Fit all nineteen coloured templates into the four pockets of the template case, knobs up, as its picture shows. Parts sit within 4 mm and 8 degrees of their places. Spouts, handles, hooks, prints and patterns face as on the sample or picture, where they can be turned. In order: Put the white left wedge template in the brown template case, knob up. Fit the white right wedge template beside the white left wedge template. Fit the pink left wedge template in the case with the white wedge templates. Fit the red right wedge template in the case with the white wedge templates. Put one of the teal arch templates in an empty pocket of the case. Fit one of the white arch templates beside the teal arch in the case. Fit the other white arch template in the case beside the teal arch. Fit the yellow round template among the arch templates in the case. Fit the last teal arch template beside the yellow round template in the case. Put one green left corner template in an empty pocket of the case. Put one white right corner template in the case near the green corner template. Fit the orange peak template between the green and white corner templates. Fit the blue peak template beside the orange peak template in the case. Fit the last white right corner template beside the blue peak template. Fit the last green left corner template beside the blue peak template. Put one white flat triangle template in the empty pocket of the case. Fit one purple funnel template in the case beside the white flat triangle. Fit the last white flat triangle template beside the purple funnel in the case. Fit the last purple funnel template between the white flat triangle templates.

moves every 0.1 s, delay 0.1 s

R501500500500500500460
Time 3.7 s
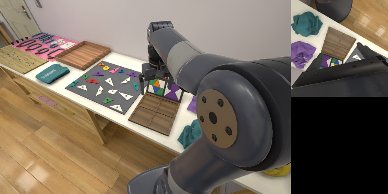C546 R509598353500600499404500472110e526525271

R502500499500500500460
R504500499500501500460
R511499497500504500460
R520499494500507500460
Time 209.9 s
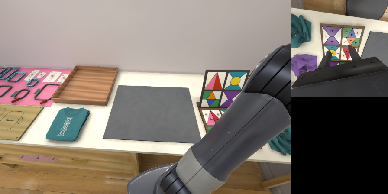C546 R619627339500600500406500466055e557534293

hold
hold
hold
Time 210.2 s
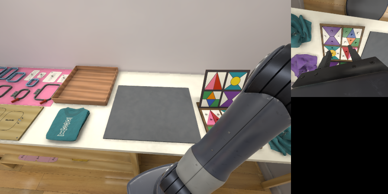C546 R619627339500600500406500466055e557534293

hold
hold
hold
hold
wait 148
done
